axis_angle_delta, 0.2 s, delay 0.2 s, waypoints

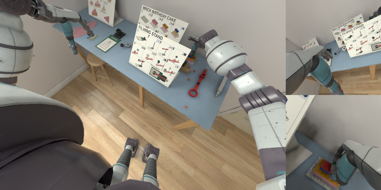R 948 -175 68, 7 7 -99, 98 -20 6, 2, tips 25 41 132, 28 72 134, 9 56 79. L 493 449 346, 0 0 -100, -100 0 0, 119, tips 21 14 152, 30 -130 154, 6 -130 154. Base. Camera 162 19 678, 39 13 -91, 31 -95 0

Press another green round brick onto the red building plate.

right position: -0.1 -0.1 -0.6; rotation: -0.44 0.90 0.05 0.7; gripper: 0.0; thumb: 0.1 0.8 -0.3; index: 0.1 -0.9 -0.4; middle: 0.0 0.0 0.0
left position: 0.0 0.0 0.0
base: 0.0 0.0 0.0
